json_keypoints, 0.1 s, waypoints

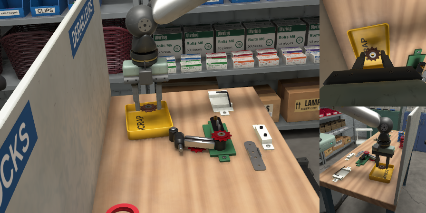R 687 -112 57, 0 0 -100, -100 0 0, 45. Camera 662 826 529, 0 -89 -46, -100 4 -6
{"arm": {"points": [686.7, -112.0, 176.7, 719.5, -112.0, 56.7, 654.4, -112.2, 56.6]}}

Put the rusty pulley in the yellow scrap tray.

{"arm": {"points": [689.6, -120.0, 150.6, 719.1, -120.1, 30.5, 659.8, -120.2, 30.6]}}
